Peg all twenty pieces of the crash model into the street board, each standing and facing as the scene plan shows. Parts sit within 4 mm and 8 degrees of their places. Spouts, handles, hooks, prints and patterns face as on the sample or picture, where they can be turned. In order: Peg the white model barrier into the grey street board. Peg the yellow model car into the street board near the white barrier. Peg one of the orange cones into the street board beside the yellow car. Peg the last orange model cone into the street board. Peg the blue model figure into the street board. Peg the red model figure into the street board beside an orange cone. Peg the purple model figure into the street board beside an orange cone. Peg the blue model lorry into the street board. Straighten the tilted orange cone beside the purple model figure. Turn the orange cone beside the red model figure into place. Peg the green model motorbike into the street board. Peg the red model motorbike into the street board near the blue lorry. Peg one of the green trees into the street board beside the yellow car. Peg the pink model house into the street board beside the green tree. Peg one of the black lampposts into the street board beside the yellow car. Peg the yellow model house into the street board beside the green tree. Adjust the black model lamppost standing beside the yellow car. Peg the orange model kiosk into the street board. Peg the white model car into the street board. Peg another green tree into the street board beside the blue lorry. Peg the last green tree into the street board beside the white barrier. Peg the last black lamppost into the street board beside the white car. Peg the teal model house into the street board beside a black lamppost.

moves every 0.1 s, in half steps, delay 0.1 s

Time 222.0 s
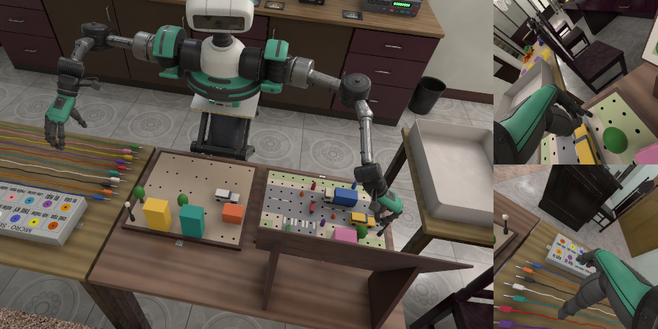C547 R359690453500600500468500405096t515488623i521606624m504606625r487607622l472604602e353656559 L620722404500600500401500517000t514462623i524450626m505447625r490459562l479460556e597656492

L510508498t500508501i501478502m501488501r500500502e498496498
Lt501503501i501477502m502490501e500500500
Li501477502m502492501r500499501
L522506500t501499500i500475502m503492501l500501501
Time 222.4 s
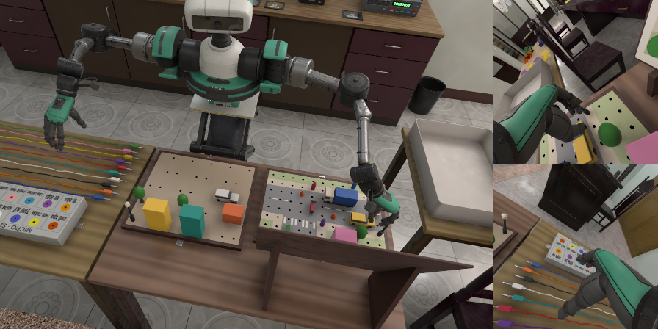C547 R358691453500600500467500405096t515488623i521606624m504606625r487607622l472604602e352656559 L617722403501600500401501517020t514475624i523445622m504434624r490460565l478460559e596656491

Li500474503
Li500473503m504495501
Li500471503l501500500
L528494498i500470503m505496501
L528480498i500468503m505497501
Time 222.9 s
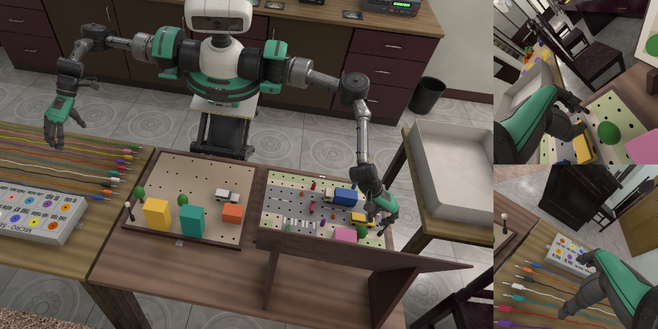C547 R358690453500600500467500405096t515488623i521606624m504606625r487607622l472604602e352656559 L617722403501600500401501517022t515474624i523442622m504431625r490460566l478461560e597656491

L520456498500500502500i500467503m506498501
L506434500498504500500i500467503m506499501
L470432500498512500500i499469502m506500500
L424456501500520502500t500504500i499482499m503496500
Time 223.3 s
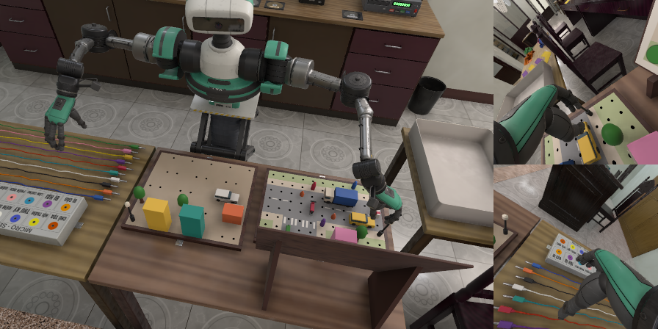C547 R359690453500600500468500405096t515488623i521606624m504606625r487607622l472604602e353656559 L618714403501600500402501518032t515474624i524423626m508431626r490460566l479461560e598655493

L394474497500526500500t500509500i500507499m499493499e502490504
L386484497502528500500t500514500i500509499m497489499e498488498
L386490499502528500500i500509500e496488490
L388496501502528500500i500504500m498494500e492492486
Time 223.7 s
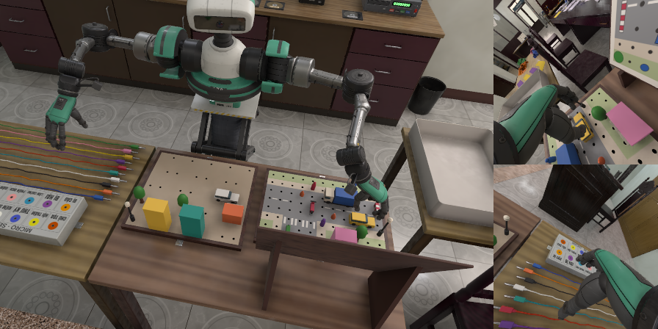C547 R360690453500600500468500405096t515488623i521606624m504606625r487607622l472604602e353656559 L603708403501600500405501531046t515479624i524411625m509425626r490460566l479461560e598653494

L390496499500528500500e488490482
L388496497500528502500
L388496499500526502500
L388496499500526502500
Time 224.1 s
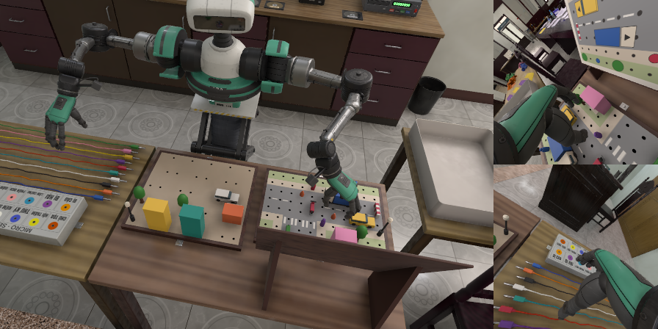C547 R360690453500600500468500405096t515488623i521606624m504606625r487607622l472604602e353656559 L579707403501600501413501550055t514488624i524417625m507418625r490460566l479461560e596651490

L388494499500528502500e476484468
L390496499500528500500e470482466
L390494499500528500500e462480462
L388496499500526500500e460486458
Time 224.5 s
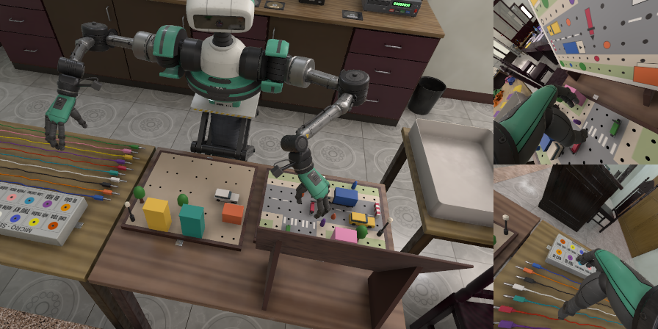C547 R359690453500600500468500405096t515488623i521606624m504606625r487607622l472604602e353655559 L553706402501600500426500567055t514488624i524418625m507418625r490460566l479461560e591648484

L388494499500526502500e456482459
L388494499500528502500
L390494499500528502500
L390496501500528500500
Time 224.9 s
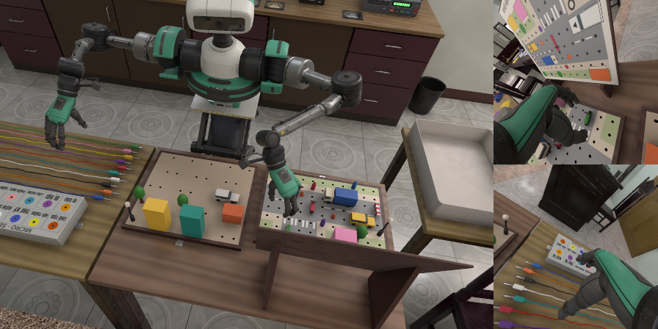C547 R359690453500600500468500405096t515488623i521606624m504606625r487607622l472604602e353656559 L530705402501600500440500580055t514488624i524418625m507418625r490460566l479461560e582644475

L390496499500528500500e442490461
L388496499500528500500e440488463
L388496499500526502500e436490465
L388496501500526502500e434494469
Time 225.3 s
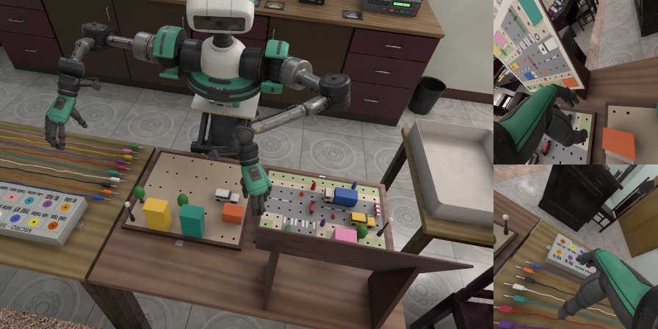C547 R360690453500600500468500405096t515488623i521606624m504606625r487607622l472604602e353656559 L508705402501600500457500590055t514488624i524418625m507418625r490460566l479461560e570642467

L390494499500528502500e432496471
L390494499500528500500e430494475
L390496499500528500500
L388496501500526502500
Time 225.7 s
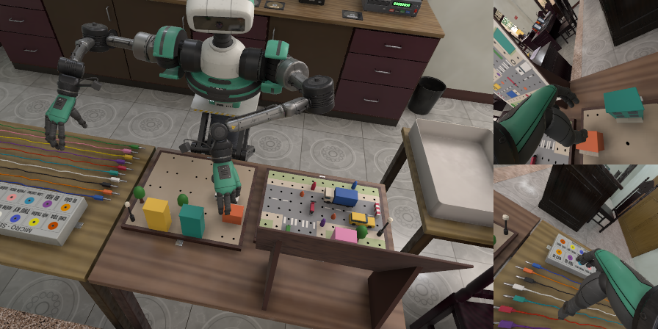C547 R360690453500600500468500405096t515488623i521606624m504606625r487607622l472604602e353656559 L485704402501600501475499597055t514488624i524418625m507418625r490460566l479461560e556641461

L390494499500526502500
L390496499498528502500e420506487
L390498499498528500500e418504493
L390500501500526500500e416510497
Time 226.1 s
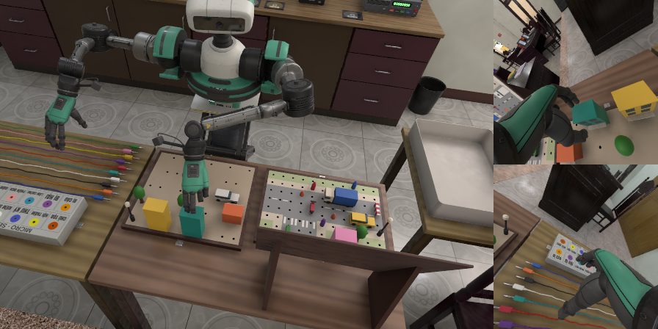C547 R359690453500600500468500405096t515488623i521606624m504606625r487607622l472604602e353656559 L462703402501600501494499600055t514488624i524418625m507418625r490460566l479461560e540643457

L402504501500524502500e426514499
L416506499498520502500
L440512497498516502500
L458516500500512500500
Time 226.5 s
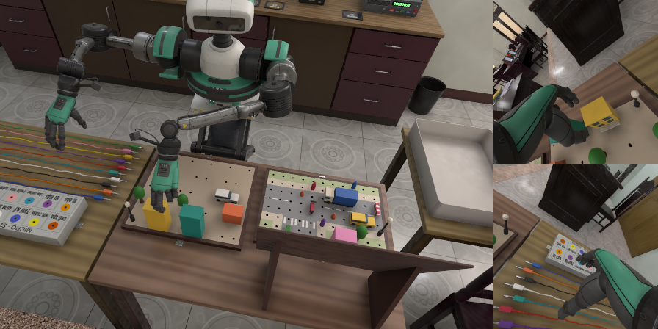C547 R359690453500600500468500405096t515488623i521606624m504606625r487607622l472604602e353656559 L441704402501600501511499599055t514488624i524418625m507418625r490460566l479461560e524645457

L480514500
L492512500
L500506498
hold
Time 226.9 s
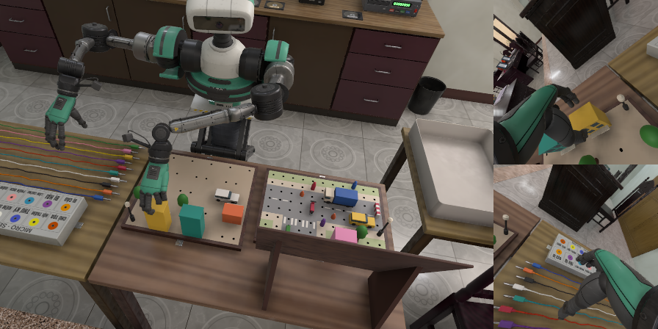C547 R359690453500600500468500405096t515488623i521606624m504606625r487607622l472604602e353656559 L436707402501600501516499599055t514488624i524418625m507418625r490460566l479461560e519648458

hold
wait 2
L500506500498500502500
L500512500
L502524500
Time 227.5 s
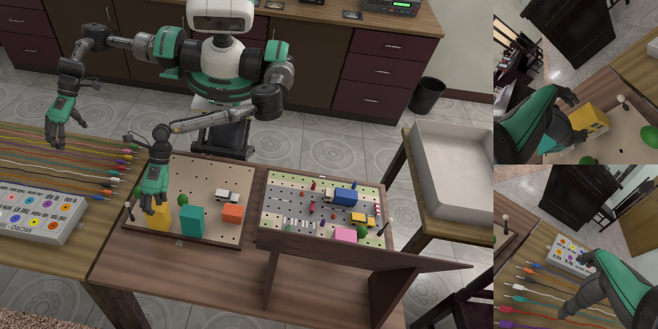C547 R359690453500600500468500405096t515488623i521606624m504606625r487607622l472604602e353656559 L435707401500600500516500599055t514488624i524418625m507418625r490460566l479461560e519648458

L502532500t501496500i500503500m500503500
L500532500t501494500i500505500m500505500
L500524500i500505500m500505500
L500514500t500496500i500505500m500505500
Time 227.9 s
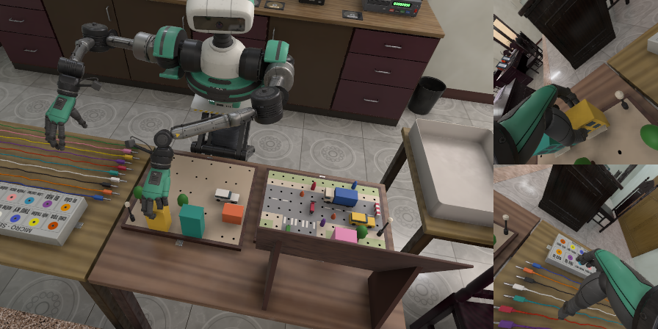C547 R359690453500600500468500405096t515488623i521606624m504606625r487607622l472604602e353656559 L436713401500600500516500599050t515485624i524420625m507420625r490460566l479461560e519651457

Lt500496500i500505500m500505500
Lm500505500
Lt500502500i500504500m500505500
Lt500498500i500501500m500502499
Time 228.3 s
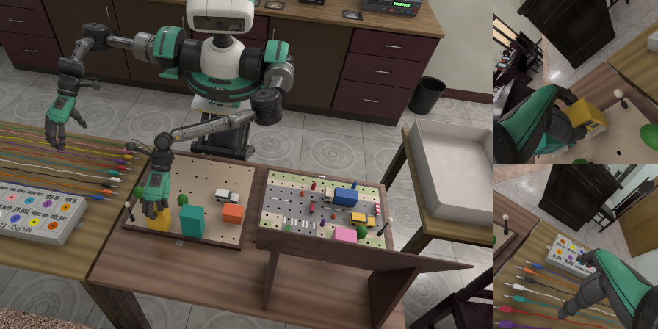C547 R359690453500600500468500405096t515488623i521606624m504606625r487607622l472604602e353656559 L436715401500600500516500599041t515482624i524425625m507426626r490460566l479461560e519652457

Lt501489498i500504499m500505498r500500498l500500498
Lt501479496i499507499m499507498r500500497
L500498502t501478495i499509498m499509497l501500497
L500494502t501478495i499511498m499511497r500500497
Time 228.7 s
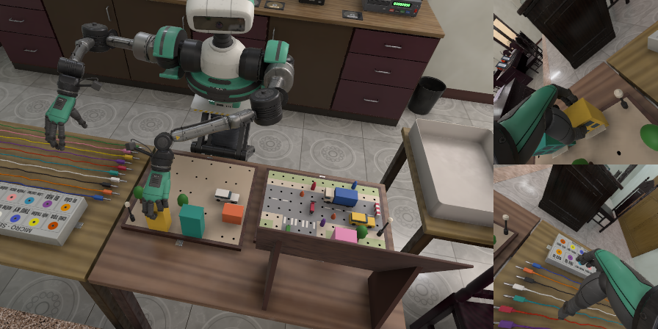C547 R359690453500600500468500405096t515488623i521606624m504606625r487607622l472604602e353656559 L436715401500600500516500599039t515481624i524427625m506427625r490460564l479461558e519652457

L500488500r500500497l501499497
L502476500
L502468500m500511497r500500497l500500498
L500474502r500500497l500500498
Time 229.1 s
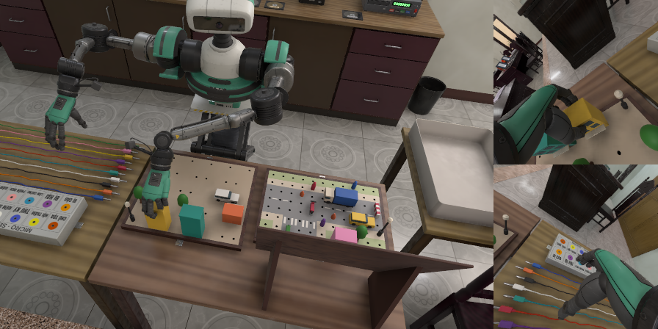C547 R359690453500600500468500405096t515488623i521606624m504606625r487607622l472604602e353656559 L436713401500600500516500599038t515480624i524427625m506427625r490460561l479460555e519651457

L500486500
Le498492502
Lr499499498l500499498
hold
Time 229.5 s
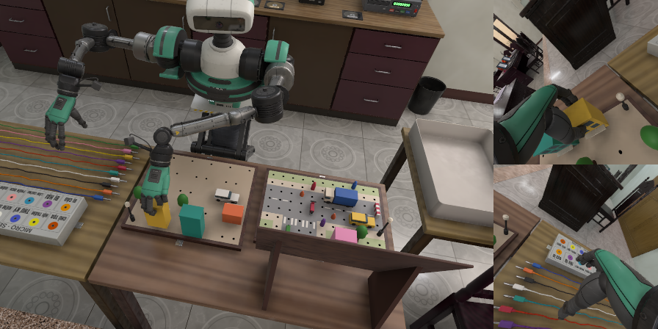C547 R359690453500600500468500405096t515488623i521606624m504606625r487607622l472604602e353656559 L436710401500600500516500599038t515480624i524427625m506427625r491460558l479460553e519649457

L500496502
L502472502
L504442502r500498499l500499499
L512414500
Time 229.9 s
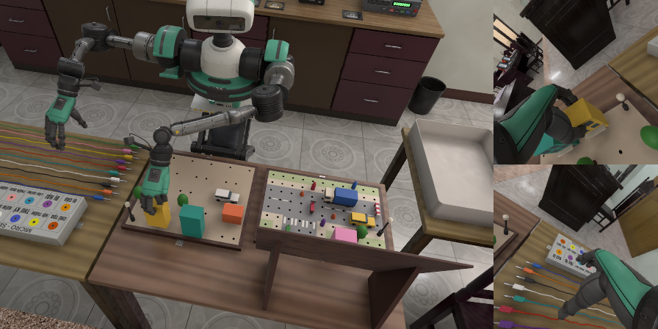C547 R359690453500600500468500405096t515488623i521606624m504606625r487607622l472604602e353656559 L436708401500600500516500599038t515480624i524427625m506427625r490459557l479459551e519648458

L520398500e518454506
L534392498e530448508
L548398497e542454508
L566410495e556462507
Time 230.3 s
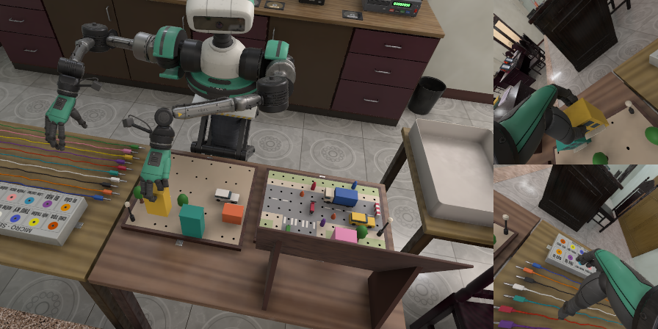C547 R359690453500600500468500405096t515488623i521606624m504606625r487607622l472604602e353656559 L438692401500600500516500599038t515480624i524427625m506427625r490457556l478458551e523640459

L584428493e570470507
L598448491e582482507
L606464489e592490511
L612486489e596504513
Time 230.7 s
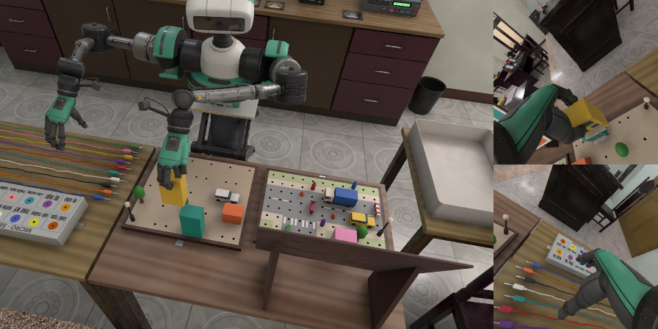C547 R359690453500600500468500405096t515488623i521606624m504606625r487607622l472604602e353656559 L453675400500600500516500599038t515480624i524427625m506427625r490457556l478458551e538633460

L612496489e592508517
L612502489e588512521
L612504489500500498500e586514527
L612504489e582516531
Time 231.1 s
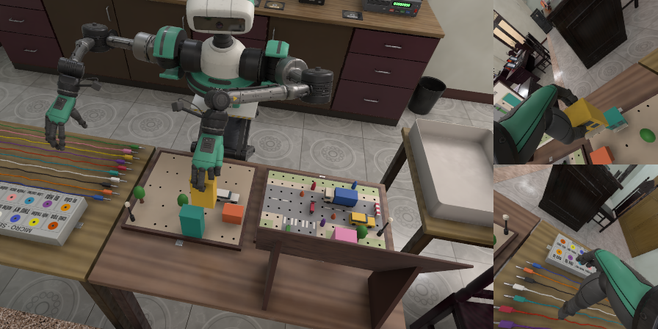C547 R360690453500600500468500405096t515488623i521606624m504606625r487607622l472604602e353656559 L475673397499600500516500599038t515480624i524427625m506427625r490457556l478458551e557635464

L612506489e574516533
L612506489
L612506489
L612506489
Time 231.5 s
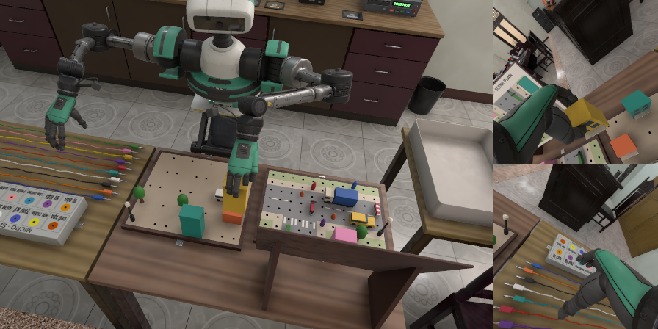C547 R359690453500600500468500405096t515488623i521606624m504606625r487607622l472604602e353656559 L501675395500600500516500599038t515480624i524427625m506427625r490457556l478458551e573639470

L612506489
L612506489e550516543
L612504491
L612504491
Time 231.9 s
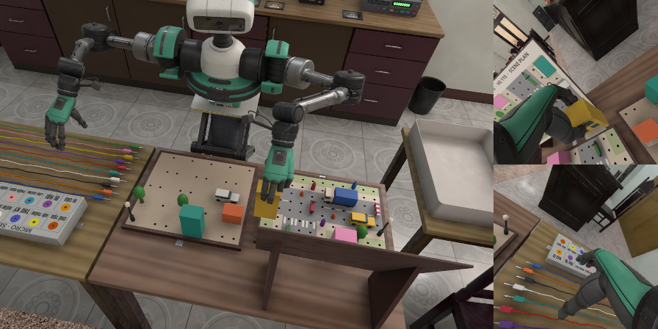C547 R360690453500600500468500405096t515488623i521606624m504606625r487607622l472604602e353656559 L524676392500600500516500599038t515480624i524427625m506427625r490457556l478458551e585644479

L610506489
L610506489
L612506489502498498500
L612504489e518508526
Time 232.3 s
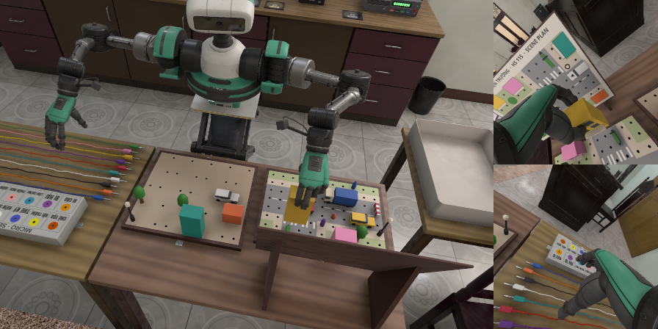C547 R360690453500600500468500405096t515488623i521606624m504606625r487607622l472604602e353656559 L547678390500600500516500599038t515480624i524427625m506427625r490457556l478458551e593648486

L610504489e516508522
L610506489e512508520
L612508491e510508512
L612506489e504504506
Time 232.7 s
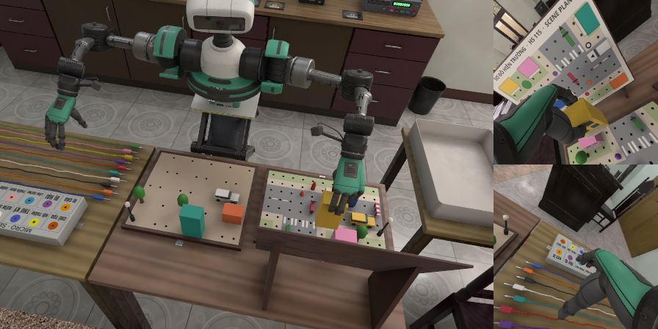C547 R360690453500600500468500405096t515488623i521606624m504606625r487607622l472604602e353656559 L570679388500600500516500599038t515480624i524427625m506427625r490457556l478458551e596650491

L610506489e498502500
L610506489
L610508489
L606520489
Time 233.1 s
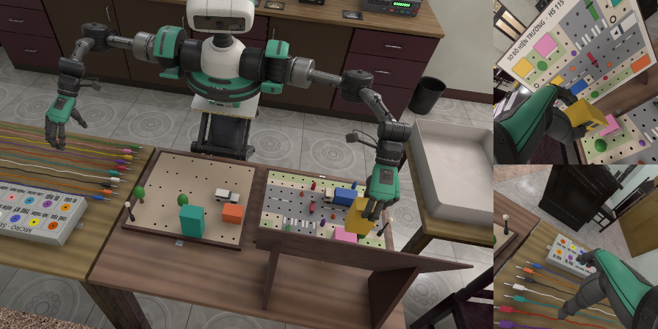C547 R360690453500600500468500405096t515488623i521606624m504606625r487607622l472604602e353656559 L593681385500600500515500599038t515480624i524427625m506427625r490457556l478458551e596651491

L598540491
L576564493
L554586495
L528588496
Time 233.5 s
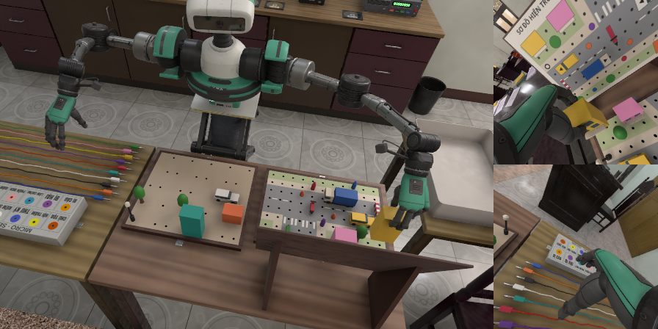C547 R360690453500600500468500405096t515488623i521606624m504606625r487607622l472604602e353656559 L611687384500600500515500599038t515480624i524427625m506427625r490457556l478458551e592653485

L510580500
L500560500
L500544502
L498526500e502502498
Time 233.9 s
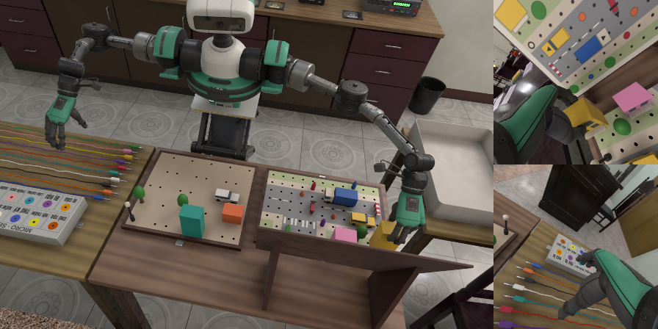C547 R360690453500600500468500405096t515488623i521606624m504606625r487607622l472604602e353656559 L617706383501600500515499599038t515480624i524427625m506427625r490457556l478458551e592658484

L500514500
L500504500
hold
hold
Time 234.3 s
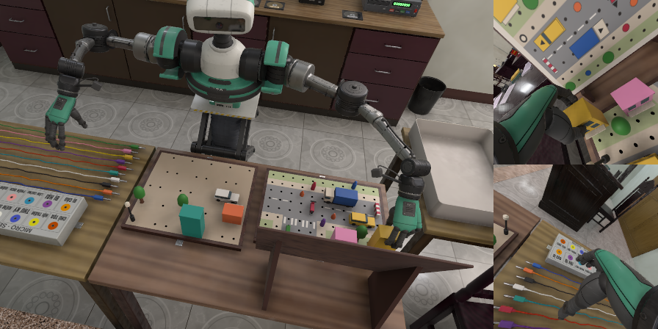C547 R360690453500600500468500405096t515488623i521606624m504606625r487607622l472604602e353656559 L617710383501600500515500599038t515480624i524427625m506427625r490457556l478458551e592659484

L500496502500502502500
hold
L498498500
hold
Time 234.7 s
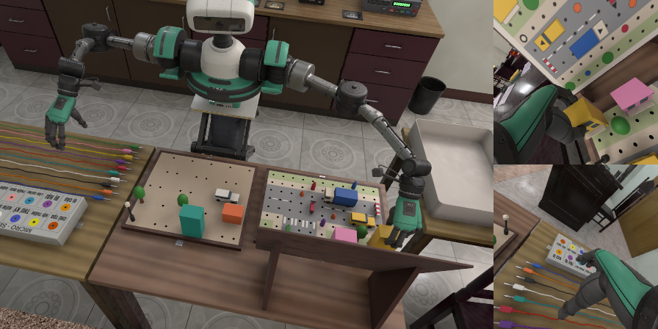C547 R360690453500600500468500405096t515488623i521606624m504606625r487607622l472604602e353656559 L617710383500600500516500599038t515480624i524427625m506427625r490457556l478458551e592659484

hold
L498500500
L498502498
L498506498
